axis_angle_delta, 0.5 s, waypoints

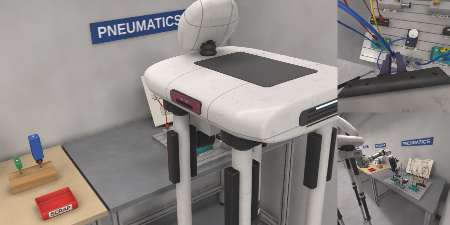R 506 -355 187, 51 22 -83, 39 -92 0, 14. Base. Camera -717 676 892, 79 -47 -39, -53 -85 -6

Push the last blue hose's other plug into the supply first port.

position: -0.8 -0.7 -8.9; rotation: 0.24 -0.72 -0.65 14.1; gripper: 0.0
